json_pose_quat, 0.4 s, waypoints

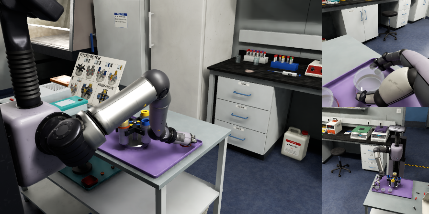R 627 -137 29, 68 35 -64, 46 -89 0, 44, tips 13 12 105, 21 68 105, 6 68 105, -8 34 53. Base. Camera -280 -741 627, 72 59 -38, 63 -77 0
{"arm": {"position": [0.627, -0.137, 0.029], "rotation": [0.102, -0.881, -0.213, -0.411], "gripper": 0.044, "thumb": [0.013, 0.012, 0.105], "index": [0.021, 0.068, 0.105], "middle": [0.006, 0.068, 0.105], "ring": [-0.008, 0.034, 0.053]}, "base": [0.000, 0.000, 0.000]}

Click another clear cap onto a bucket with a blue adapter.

{"arm": {"position": [0.626, -0.136, 0.045], "rotation": [0.100, -0.881, -0.215, -0.409], "gripper": 0.029, "thumb": [0.013, 0.019, 0.104], "index": [0.020, 0.063, 0.104], "middle": [0.005, 0.062, 0.104], "ring": [-0.008, 0.034, 0.050]}, "base": [0.000, 0.001, 0.000]}
